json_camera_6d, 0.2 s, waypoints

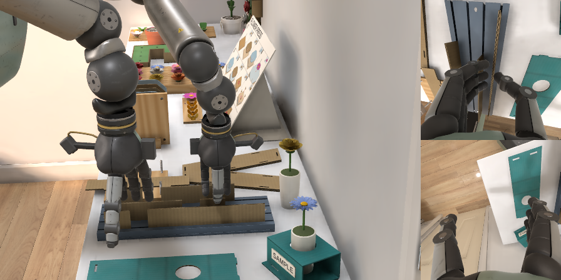R -139 119 1137, 3 92 39, 15 -39 91, 126, tips 0 -75 145, 23 74 147, 0 74 147, -23 74 147. L 14 111 1481, 1 86 52, 6 51 -86, 9, tips 0 14 144, 23 -12 146, 0 -12 146, -23 -12 146. Camera 771, -3 -92 -39
{"right": {"position": [-0.139, 0.119, 1.137], "rotation": [-0.989, -0.031, 0.147, 0.147, -0.389, 0.909], "gripper": 0.126, "thumb": [0.000, -0.075, 0.145], "index": [0.023, 0.074, 0.147], "middle": [0.000, 0.074, 0.147], "ring": [-0.023, 0.074, 0.147]}, "left": {"position": [0.014, 0.111, 1.481], "rotation": [0.998, -0.040, 0.044, 0.058, 0.514, -0.856], "gripper": 0.009, "thumb": [0.000, 0.014, 0.144], "index": [0.023, -0.012, 0.146], "middle": [0.000, -0.012, 0.146], "ring": [-0.023, -0.012, 0.146]}}

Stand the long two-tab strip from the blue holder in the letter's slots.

{"right": {"position": [-0.139, 0.119, 1.138], "rotation": [-0.988, -0.032, 0.148, 0.149, -0.389, 0.909], "gripper": 0.126, "thumb": [0.000, -0.075, 0.145], "index": [0.023, 0.074, 0.147], "middle": [0.000, 0.074, 0.147], "ring": [-0.023, 0.074, 0.147]}, "left": {"position": [0.015, 0.112, 1.481], "rotation": [0.998, -0.043, 0.043, 0.059, 0.513, -0.857], "gripper": 0.012, "thumb": [0.000, 0.015, 0.145], "index": [0.023, -0.014, 0.146], "middle": [0.000, -0.015, 0.147], "ring": [-0.023, -0.015, 0.147]}}
